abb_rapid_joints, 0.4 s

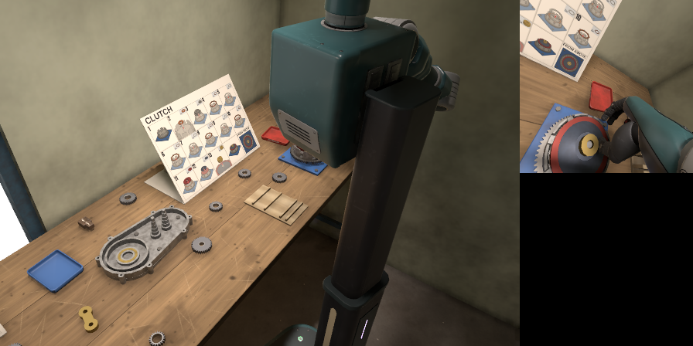R joints -9 58 -13 94 44 -37 17, 455 -399 91, -1 0 -100, 100 0 -1, 31, tips 13 29 122, 24 75 126, 6 75 126, -10 40 66, -21 39 60. Torso joints 901. Base. Camera -394 561 861, 60 -52 -61, -64 -77 2
MoveAbsJ [-9.1,57.6,-12.6,94.2,43.8,-36.9,17.2], vmax, fine, tool0;
g_MoveTo 31.0;
Set_thumb [13.0,29.3,122.1];
Set_index [23.7,75.2,125.8];
Set_middle [6.3,75.4,125.6];
Set_ring [-9.9,40.0,65.6];
Set_little [-21.5,39.0,59.6];
Set_torso [901.1];
Set_base [0.0,0.0,0.0];

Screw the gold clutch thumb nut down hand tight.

MoveAbsJ [-13.3,57.1,-10.4,98.2,39.9,-37.6,20.7], vmax, fine, tool0;
g_MoveTo 43.8;
Set_thumb [12.2,15.8,124.4];
Set_middle [6.3,75.1,125.1];
Set_ring [-9.9,40.1,65.7];
Set_little [-20.9,39.0,58.9];
